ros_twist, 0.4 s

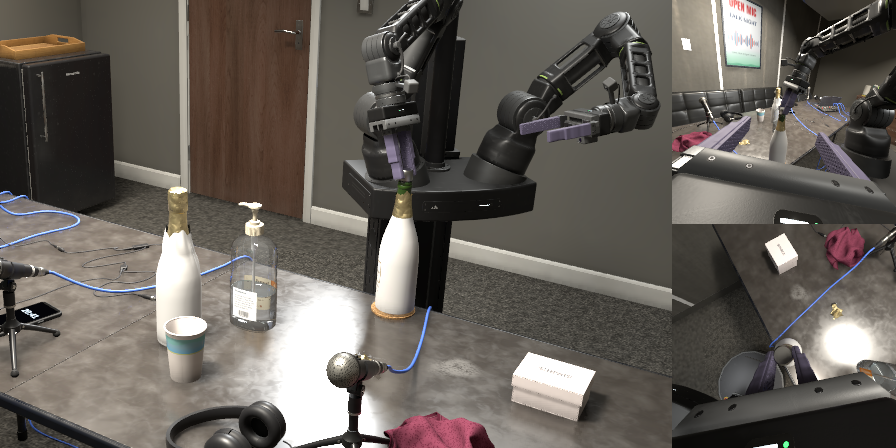R 386 -251 324, 30 17 -94, 49 -87 0, 28. L 386 58 405, 1 -99 -17, -99 1 -11, 110. Camera 1956 -882 811, -90 28 -34, 28 96 5

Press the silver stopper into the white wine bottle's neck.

right_twist: {linear: {x: 0.000, y: 0.001, z: -0.008}, angular: {x: 0.00, y: 0.00, z: 0.00}}
right_gripper: {position: 0.044}
left_twist: {linear: {x: -0.001, y: 0.001, z: 0.000}, angular: {x: 0.00, y: 0.00, z: 0.00}}
left_gripper: {position: 0.110}
